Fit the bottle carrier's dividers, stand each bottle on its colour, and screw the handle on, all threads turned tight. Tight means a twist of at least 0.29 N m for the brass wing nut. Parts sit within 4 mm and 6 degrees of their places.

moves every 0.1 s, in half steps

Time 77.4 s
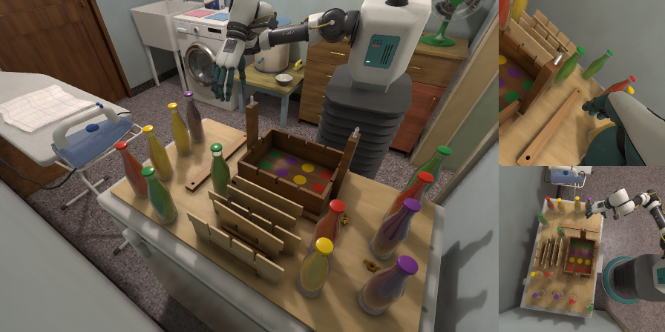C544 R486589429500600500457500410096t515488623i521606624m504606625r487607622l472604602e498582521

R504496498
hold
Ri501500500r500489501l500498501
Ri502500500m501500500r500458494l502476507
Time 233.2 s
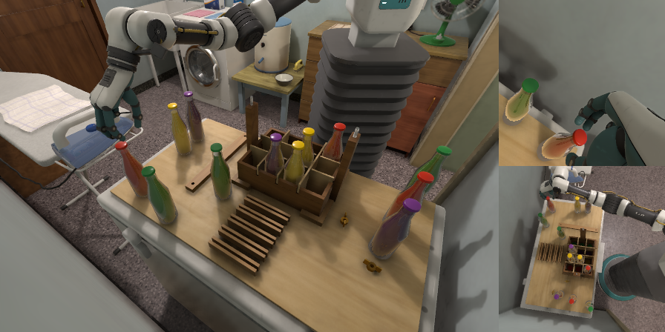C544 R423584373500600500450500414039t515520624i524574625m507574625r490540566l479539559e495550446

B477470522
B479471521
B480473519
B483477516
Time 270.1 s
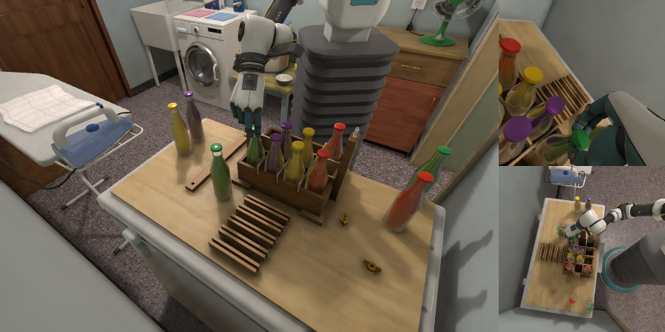C544 R501592380500600499482499402018t515527624i524560626m506561625r490543556l478542551e498586473

R503498501t500505499i499497499m500498499
Rt500499500i500501500m500501500
Rt500497500i500503500m500503500
Rt500495500i500505500m500505500
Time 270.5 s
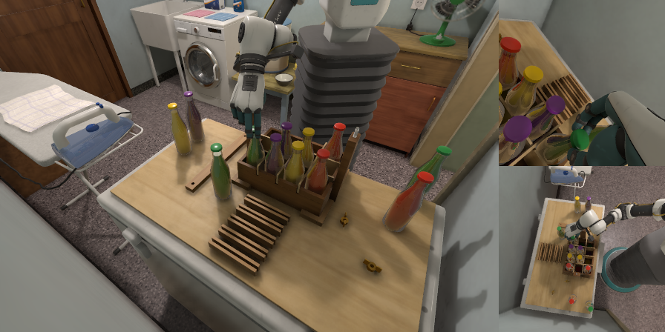C544 R501593380500600499482499402022t515525624i524563626m506563625r490543556l478542551e498586473

Rt500491500i500513500m500512500r500500503l500498504
Rt500495500i500513499m500512500r500499504l500499503
Rt500499500i499509499r500498507l501498506
Ri499501500m500501500r500499504l501499503
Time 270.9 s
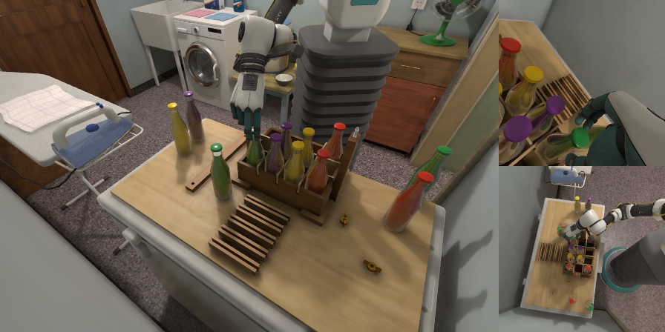C544 R501593380500600499482499402041t515519624i524576625m507575625r490541560l478540554e498586473

Ri500498500m500498500r500500504l500500502
Ri500497500m500497500r500500502l500500502
Rr500500502
Rr500500502
Rr500500502l500500502
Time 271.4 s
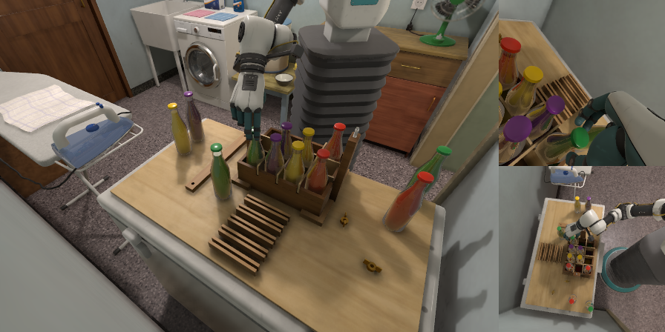C544 R501593380500600499482499402037t515521624i524573625m507573625r490541564l478540558e498586473

hold
Rr500499501
R502490499l501500501
R502478499
R496464495
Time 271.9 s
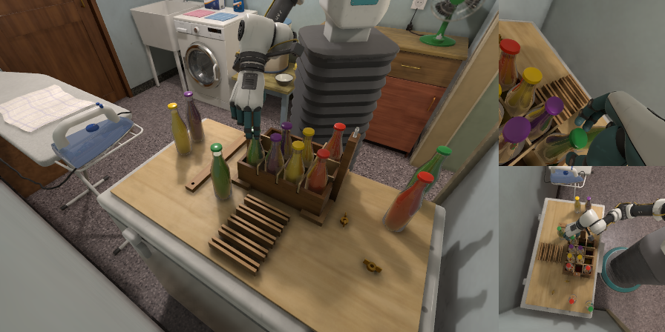C544 R500591380500600499482499402037t515521624i524573625m507573625r490540566l479539560e498585472

R484456485502500499500
R463454469503502496500t500499500i500501500m500501500
R439456451507506497500
R421460440507508497500
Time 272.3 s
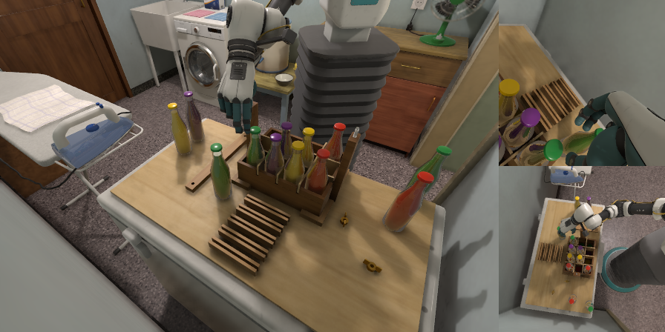C544 R495584376502600501481501402038t515520624i524573625m507573625r490540566l479539560e493579464

R417464435507510497500
R411470438505514497500
R411478442504518498500
R405492449502524499500
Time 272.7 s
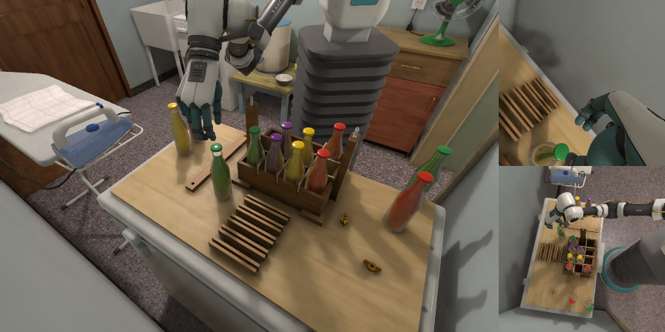C544 R475577362505600507471508405039t515520624i524574625m507574625r490540566l479539560e495569448

R402506456498530501500
R402516460495534504500
R403520464494536507500
R412520468494536510500
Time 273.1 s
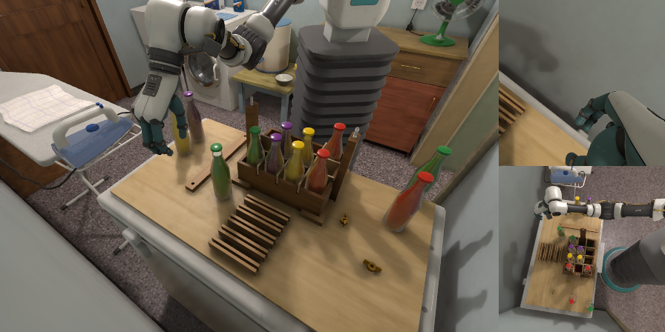C544 R457579354507600505453507412039t515520624i524574625m507574625r490540566l479539560e497560438

R420518471494534511500
R439514478495526509500
R457510485497516508500
R479506492
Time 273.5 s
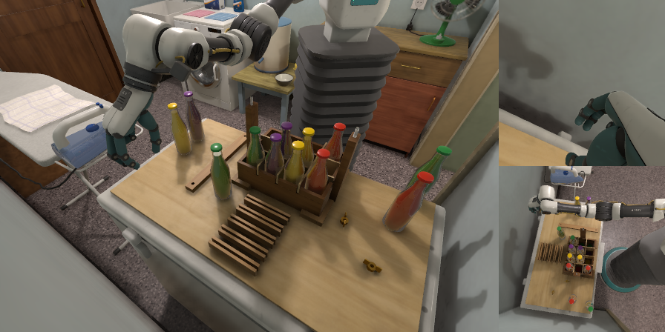C544 R440584347502600501435502424039t515520624i524574625m507574625r490540566l479539560e500551431

R493500499
hold
hold
R504496505498500501500
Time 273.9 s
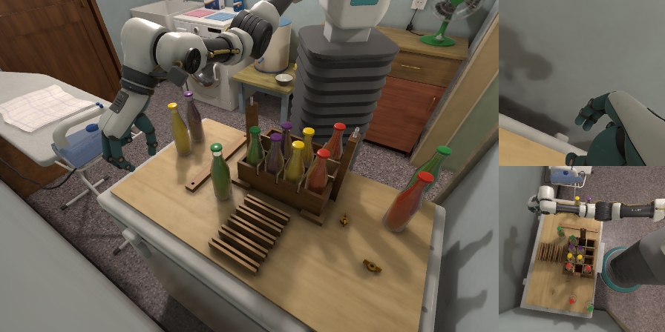C544 R439584347501600500435501424039t515520624i524574625m507574625r490540566l479539560e500550430

R504496503
hold
hold
hold
hold
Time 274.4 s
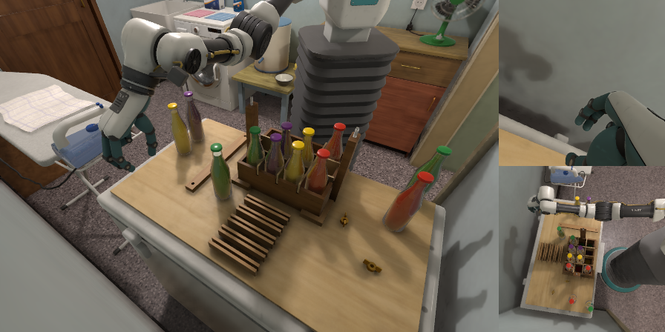C544 R439584347501600500435500424039t515520624i524574625m507574625r490540566l479539560e500551430

R505496506
hold
hold
R502494504
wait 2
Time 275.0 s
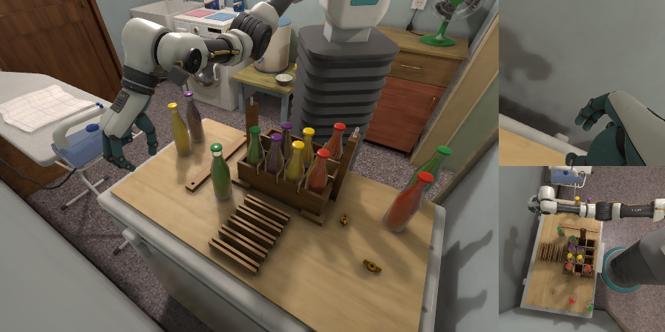C544 R439584347501600500435500424039t515520624i524574625m507574625r490540566l479539560e500551431

hold
B497506500
B492517500
B486528500
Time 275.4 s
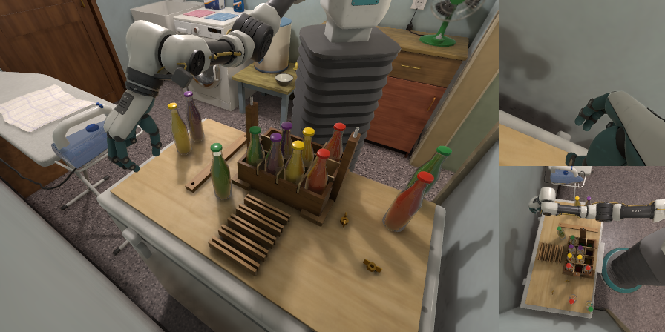C544 R442586348501600500435501424039t515520624i524574625m507574625r490540566l479539560e503551432

B481537499
B477544499
B475548500
B476546500
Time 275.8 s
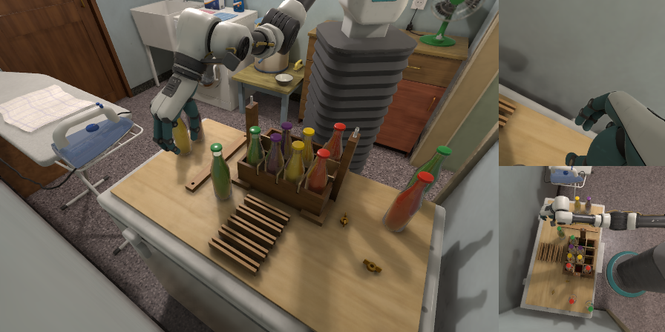C544 R463583360500600500435500424039t515520624i524574625m507574625r490540566l479539560e520552442

R496502502 B478543500
B482536499
B486527500
B492516500
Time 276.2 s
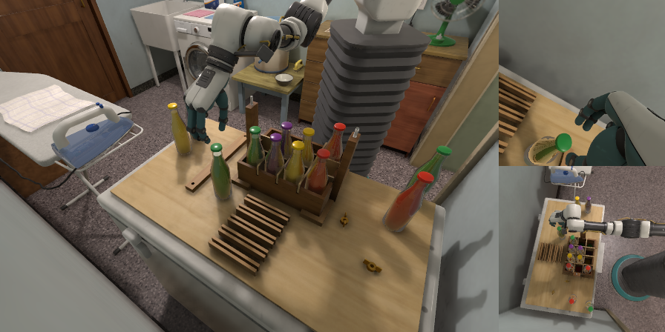C544 R477584368500600500435500424039t515520624i524574625m507574625r490540566l479539560e536551450

hold
hold
hold
hold
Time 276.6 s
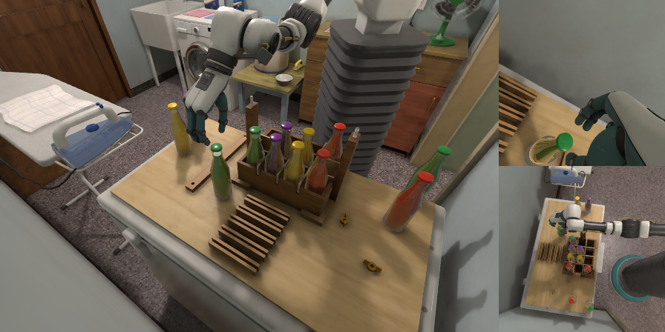C544 R475585367501600500435501424039t515520624i524574625m507574625r490540566l479539560e537551451

hold
hold
hold
hold
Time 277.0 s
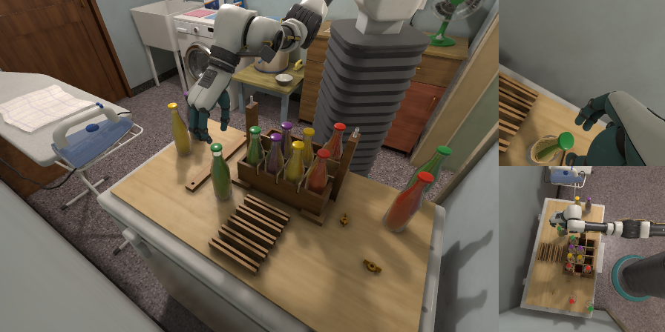C544 R477584368500600500435500424039t515520624i524574625m507574625r490540566l479539560e537552451

hold
hold
R502502499
R502508495
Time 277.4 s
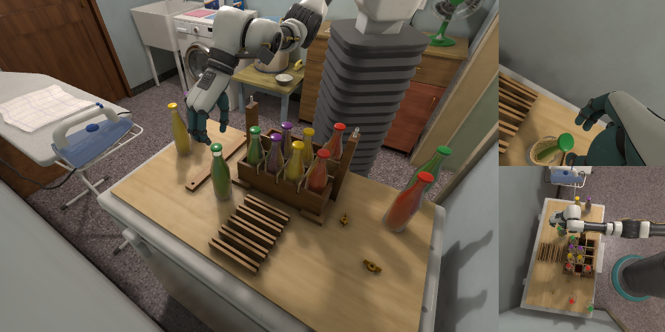C544 R476585367501600500435500424039t515520624i524574625m507574625r490540566l479539560e537551451

R503514496501498502500
R503514501
R502508504
hold
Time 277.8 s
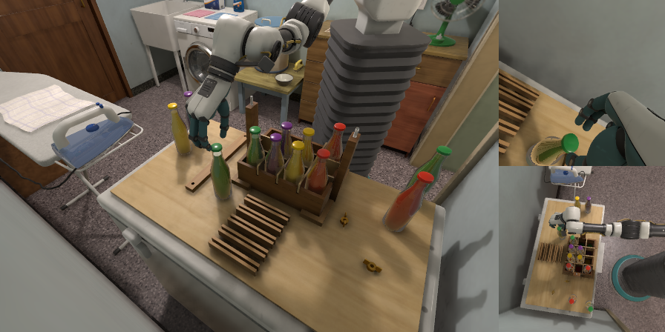C544 R476588366500600500435500424039t515520624i524574625m507574625r490540566l479539560e538550450

hold
R504496505
R504496505
hold
R504502505
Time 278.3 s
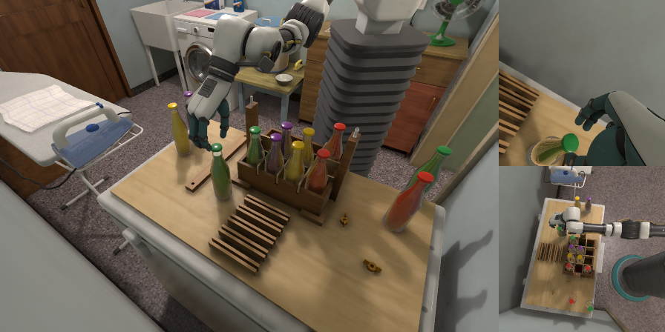C544 R476588366500600500435500424039t515520624i524574625m507574625r490540566l479539560e538550450

R505514506
R505524506500502500500
R504528505
R504520503t500505500i500496500m500495500
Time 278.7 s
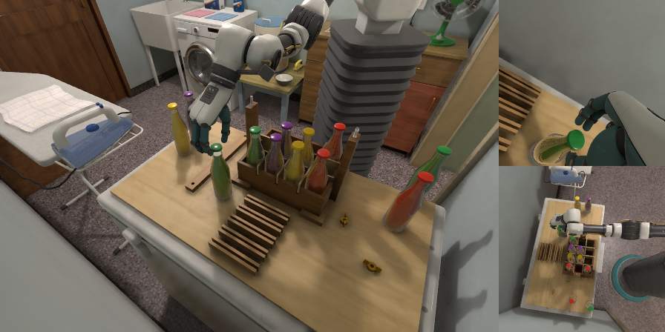C544 R476593366500600500435500424039t515520624i524574625m507574625r490540566l479539560e539552450

R504510505
R504502505t500505500i500496500m500495500
Rt500504500i500496500m500495500
Rt500504500i500496500m500495500
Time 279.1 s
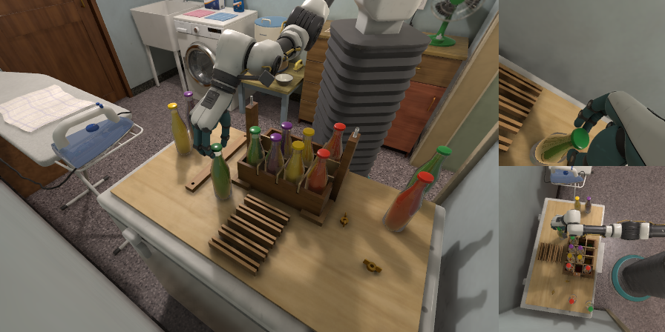C544 R476595366500600500435500424028t515525624i524569625m507568625r490540566l479539560e539553451

Rt500504500i500496500m500495500
Rt500504500i500496500m500495500
Rt499500500i500496500m500499500
Ri500495500
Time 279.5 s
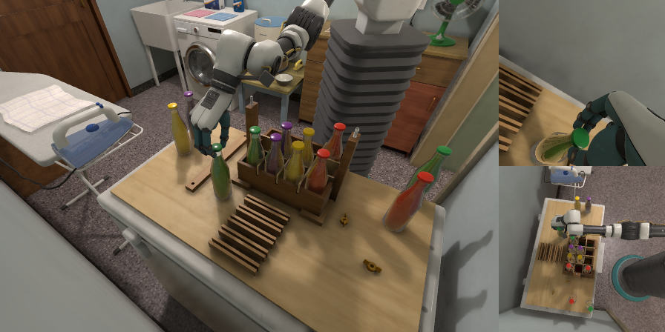C544 R476595366500600500435500424022t515527625i524565625m507564626r490540566l479539560e539553451

Rt500504499i500499500m500497499
Rt501513497i499497499m499493498r500500498l500500498
Rt502516496i499496498m499492497r500500497
Ri499495498l501500497
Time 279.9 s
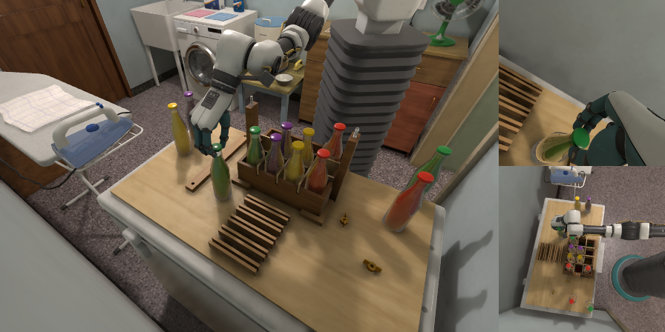C544 R476595366500600500435500424019t515529624i524564625m506564626r490540565l479540558e539553451

R504492503i499494498m500492497r500500497
R504482503m500492497r500500497l501500497
R504468505
R504444505498498501500t501515496r500500497l500500498
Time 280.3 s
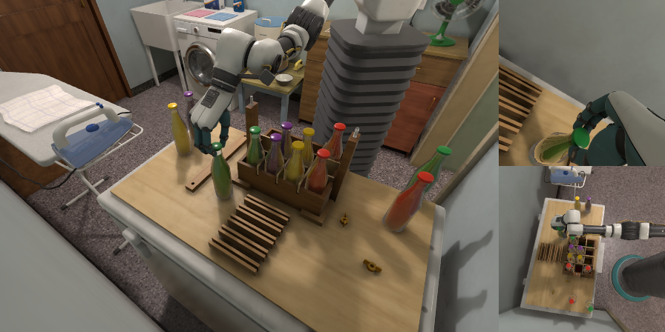C544 R477593366500600500435500424019t515530624i523564625m506563626r491540561l479540555e539553451

R504424505t501516495i499493498m500491496r500500497l500500498
R508400503500496500500t501518494i499492498m500490496l500500498
R516388501500492500500r499501497l500500498
R528384498500486500500i499491498l500501498
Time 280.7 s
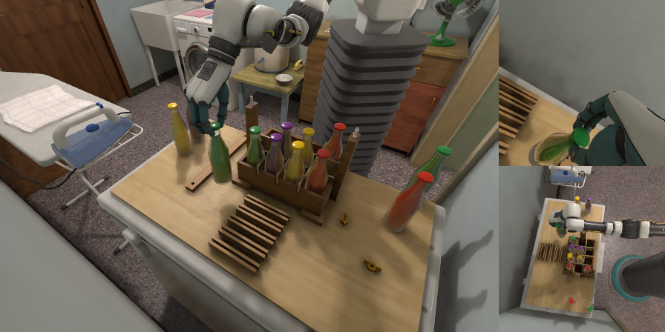C544 R478576366500600500437500422018t516531624i524564625m506563626r491540558l479540553e538548449

R538390496500480500500m499489496
R552398493499474498500
R564408494500468500500t501517495r500502499l500501499
R576418502500464500500
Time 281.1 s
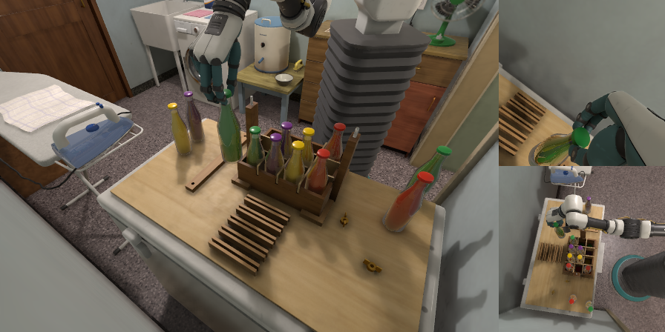C544 R487557364500600500452500412018t516531624i524564625m506563626r490541557l479541552e539542446

R585420511500460500500
R589426524499460498500
R587432534499462498500
R573446543502466499500
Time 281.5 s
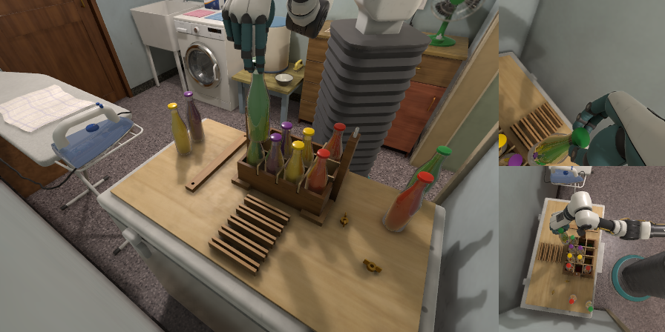C544 R504542368500600499477499403018t516530624i524563625m506563626r490542556l478541551e540543446

R555462547502470499500
R535476552501476497500
R520488557501478497500
R503502563501482497500
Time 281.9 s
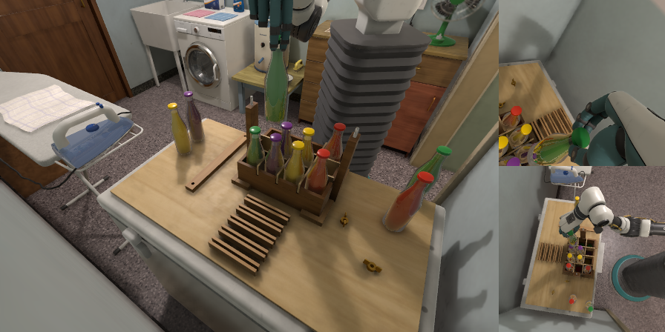C544 R512537377500600500496500400018t516530624i524563625m506563626r490542556l478541551e534547451

R491516566500486500500
R487534561500488500500
R487552552501490497500
R492574539501494497500
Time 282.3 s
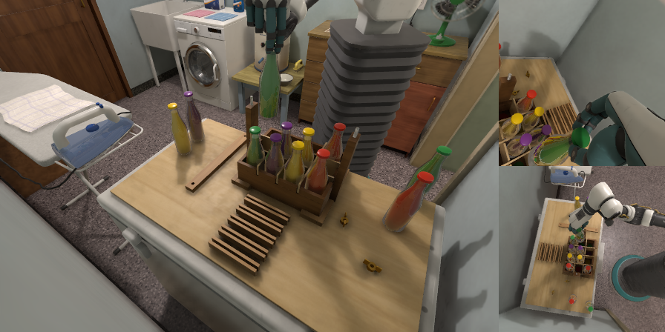C544 R510545389499600500505500400018t516530624i524563625m506563626r490542556l478541551e520552469

R496588529501496497500
R500586518
R501570511
R501548506
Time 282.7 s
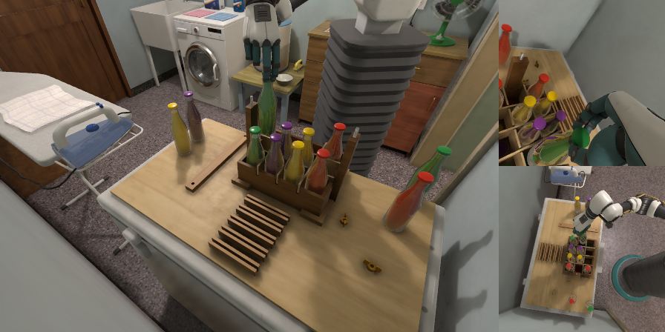C544 R509562393500600500507500400017t516530624i524563625m506563626r490542556l478541551e511553487

R502530504
R503510501
hold
hold
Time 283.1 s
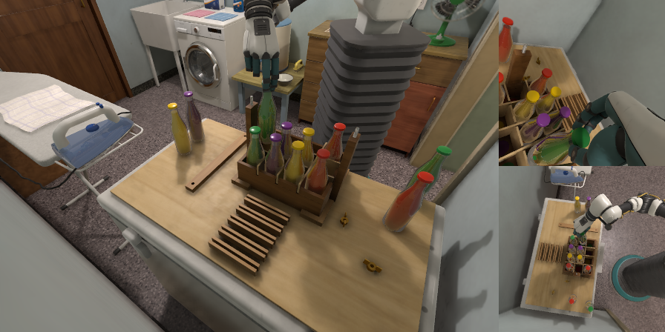C544 R509567393501600500507500400017t516530624i524563625m506563626r490542556l478541551e510554489

Rt500517495i498491497r500501500
hold
hold
hold
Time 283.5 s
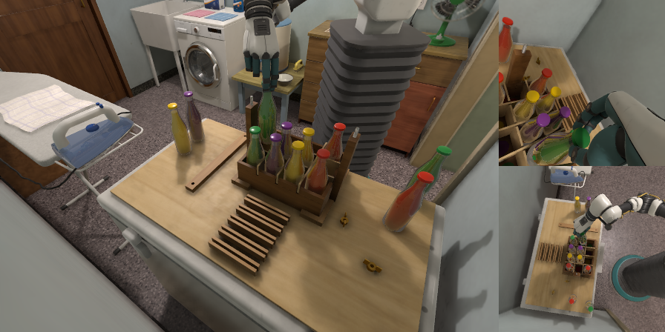C544 R509567393501600500507500400017t515530624i523563625m506563626r490543556l478541551e510554489

R503494501
R502494499
hold
R503494501
